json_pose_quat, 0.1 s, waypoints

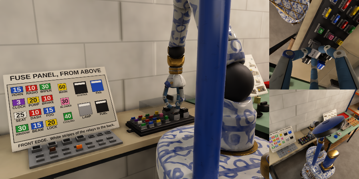R 437 -39 87, -1 0 -100, 98 20 0, 25, tips 0 -17 145, 19 11 147, -19 11 146. Base. Camera -384 394 376, 94 -27 -22, -29 -96 -3
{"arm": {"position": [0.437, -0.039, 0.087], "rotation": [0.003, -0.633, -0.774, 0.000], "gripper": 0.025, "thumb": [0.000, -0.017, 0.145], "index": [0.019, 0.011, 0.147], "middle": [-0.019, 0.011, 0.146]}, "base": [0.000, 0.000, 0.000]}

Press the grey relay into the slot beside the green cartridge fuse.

{"arm": {"position": [0.438, -0.039, 0.080], "rotation": [-0.003, -0.633, -0.774, 0.001], "gripper": 0.010, "thumb": [0.000, -0.007, 0.140], "index": [-0.002, 0.003, 0.137], "middle": [0.001, 0.004, 0.136]}}
